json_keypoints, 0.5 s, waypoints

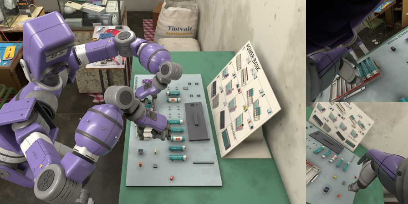R 509 -225 162, 0 -1 -100, 100 0 0, 51, tips 15 2 124, 15 92 126, 6 44 75, -10 41 66. L 466 51 48, 1 0 -100, 100 1 1, 22, tips 15 -20 124, 15 -72 125, 7 -44 74, -10 -40 66. Base. Camera 509 -857 911, -1 73 -68, 100 0 -1
{"right": {"points": [508.6, -224.0, 281.6, 473.0, -224.7, 161.6, 544.1, -224.7, 161.6], "thumb": [15.4, 1.7, 124.2], "index": [15.4, 91.9, 125.9], "middle": [6.1, 43.8, 74.5], "ring": [-10.1, 40.7, 66.1]}, "left": {"points": [465.6, 51.1, 168.1, 487.6, 50.7, 48.2, 445.2, 50.3, 47.9], "thumb": [15.4, -20.4, 124.4], "index": [15.3, -71.6, 125.1], "middle": [6.6, -44.0, 74.2], "ring": [-9.8, -40.1, 66.3]}, "base": [0.0, 0.0, 0.000]}

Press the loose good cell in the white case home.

{"right": {"points": [508.7, -224.1, 281.5, 473.4, -224.8, 161.5, 543.8, -224.8, 161.5], "thumb": [15.3, 1.4, 124.6], "index": [15.5, 92.1, 125.8], "middle": [6.0, 43.5, 74.7], "ring": [-10.1, 40.8, 66.2]}, "left": {"points": [464.6, 51.3, 167.3, 488.6, 51.1, 47.6, 444.0, 50.7, 47.0], "thumb": [15.1, -20.3, 124.3], "index": [14.2, -76.7, 125.9], "middle": [6.6, -44.0, 74.3], "ring": [-9.8, -40.1, 66.6]}, "base": [-0.3, -0.6, -0.001]}
